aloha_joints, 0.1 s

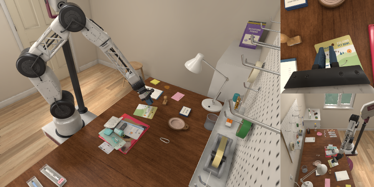R joints -56 -13 55 106 100 -30 122, 448 477 78, 63 6 -78, 9 -100 0, 14. Camera 961 -424 901, -46 67 -58, 82 57 1
[-0.984, -0.233, 0.954, 1.850, 1.747, -0.524, 2.135, 0.15]

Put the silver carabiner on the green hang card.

[-0.900, -0.254, 0.979, 1.837, 1.677, -0.504, 2.139, 0.24]
